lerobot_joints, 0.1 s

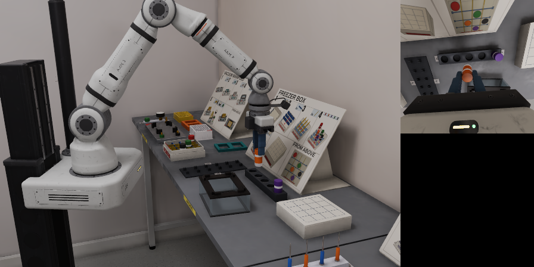R joints -9 30 102 0 48 -16, 587 79 981, -1 0 -100, 42 -91 0, 24. Torso joints 530. Base. Camera 554 -1178 1410, -12 95 -28, 99 12 -3
{"j1.pos": -8.6, "j2.pos": 30.4, "j3.pos": 101.9, "j4.pos": -0.1, "j5.pos": 48.0, "j6.pos": -15.9, "grip.pos": 22, "t1.pos": 530.2, "forward.pos": 0.0, "left.pos": 0.0, "turn_left.pos": 0.0}

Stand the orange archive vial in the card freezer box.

{"j1.pos": -13.7, "j2.pos": 26.8, "j3.pos": 108.0, "j4.pos": 0.2, "j5.pos": 45.7, "j6.pos": -11.1, "grip.pos": 18, "t1.pos": 530.2, "forward.pos": 0.0, "left.pos": 0.0, "turn_left.pos": 0.0}
